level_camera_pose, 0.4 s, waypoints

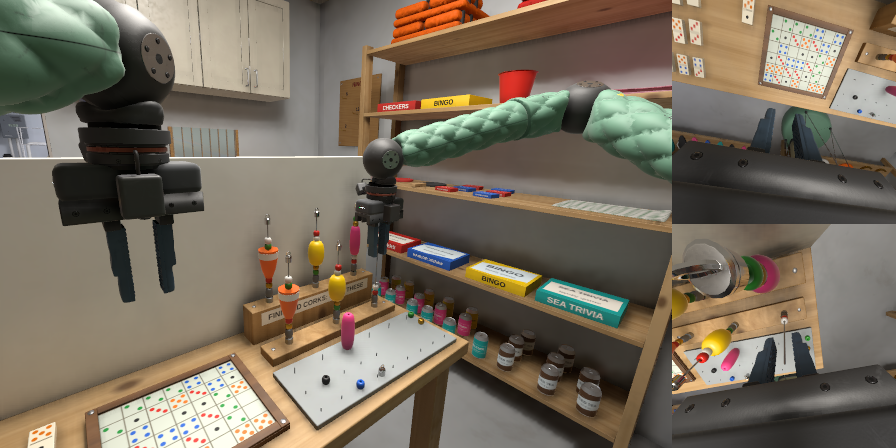R 103 238 700, 0 100 0, 77 0 64, 22. L -189 144 299, 0 100 0, 77 0 63, 24. Camera 401, 1 25 97, 100 -3 0
R526560425500600500577500564022 L453536325500600500577500563024

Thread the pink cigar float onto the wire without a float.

R526557425500600500577500564022
